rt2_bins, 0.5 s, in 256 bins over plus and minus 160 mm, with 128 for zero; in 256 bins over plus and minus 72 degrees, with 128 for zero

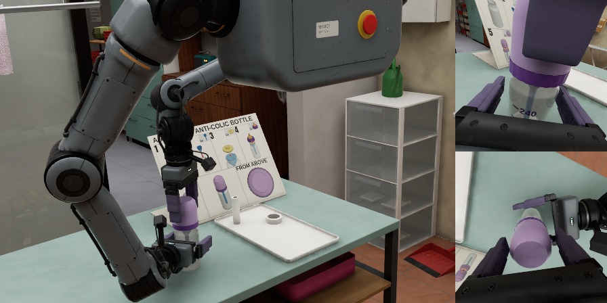R 354 86 157, 0 0 -100, -54 84 0, 82. L 364 72 67, 57 -81 -14, -82 -58 -1, 90. Base. Camera -696 661 654, 79 -54 -28, -58 -81 -6

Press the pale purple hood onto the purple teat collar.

0 128 128 185 128 128 128 33 92 179 137 128 128 128 10 128 128 128
